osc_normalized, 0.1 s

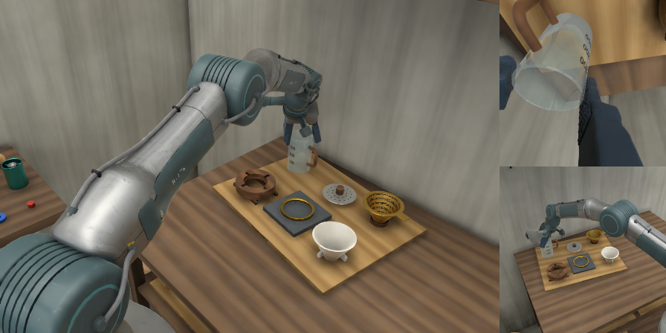R 815 323 114, 27 33 -90, -77 64 0, 71. Base. Camera -36 -382 757, 58 59 -56, 72 -69 2

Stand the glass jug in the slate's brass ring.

[-0.006, -0.005, 0.028, 0.000, 0.000, 0.000, -0.36, 0.000, 0.000, 0.000]
